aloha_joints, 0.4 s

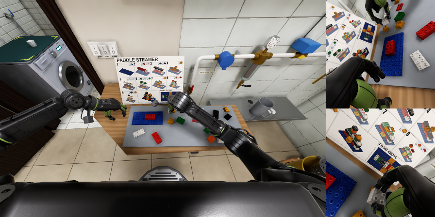R joints 37 19 -53 110 12 -93 54, 474 -47 80, 0 0 -100, 100 5 0, 25, tips 15 26 124, 24 66 125, 7 67 125, -10 42 56, -22 42 51. L joints 41 70 -54 115 84 -51 -21, 412 246 101, 1 1 -100, -55 83 0, 41, tips 15 -19 124, 24 -75 125, 6 -75 125, -10 -40 66, -21 -39 59. Torso joints 429. Base. Head 0 54. Camera 96 2 609, 59 0 -81, 0 -100 0
[0.719, 1.229, -0.950, 2.005, 1.463, -0.887, -0.371, 0.42, 0.015, -0.019, 0.124, 0.024, -0.075, 0.125, 0.006, -0.075, 0.125, -0.010, -0.040, 0.066, -0.021, -0.039, 0.059, 0.653, 0.335, -0.932, 1.912, 0.216, -1.616, 0.935, 0.26, 0.015, 0.026, 0.124, 0.024, 0.066, 0.125, 0.007, 0.067, 0.125, -0.010, 0.042, 0.056, -0.022, 0.042, 0.051, 0.429, 0.000, 0.000, 0.000, -0.001, 0.941]

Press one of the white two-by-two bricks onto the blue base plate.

[0.720, 1.228, -0.950, 2.006, 1.461, -0.888, -0.368, 0.42, 0.015, -0.019, 0.124, 0.024, -0.075, 0.125, 0.006, -0.075, 0.125, -0.010, -0.041, 0.066, -0.021, -0.039, 0.059, 0.672, 0.135, -1.039, 1.806, 0.097, -1.686, 1.034, 0.11, 0.019, 0.059, 0.111, 0.022, 0.048, 0.119, 0.005, 0.050, 0.118, -0.010, 0.042, 0.057, -0.021, 0.042, 0.051, 0.429, 0.000, 0.000, 0.000, -0.001, 0.941]
